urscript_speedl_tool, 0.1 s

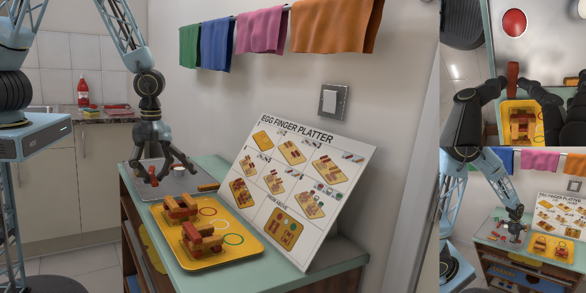R -187 349 891, 3 100 0, 92 -3 38, 17, tips 0 -22 176, 30 120 160, 0 18 179, -30 120 160. Camera 1277, 1 27 96, 100 -5 0

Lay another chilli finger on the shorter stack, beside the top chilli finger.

speedl(in_tool([-0.199, 0.047, -0.093, -0.01, -0.01, -0.02]), a=5)
rq_move(252)
set_thumb([0.000, 0.000, 0.000])
set_index([0.000, 0.000, 0.000])
set_middle([0.000, 0.000, 0.000])
set_ring([0.000, 0.000, 0.000])
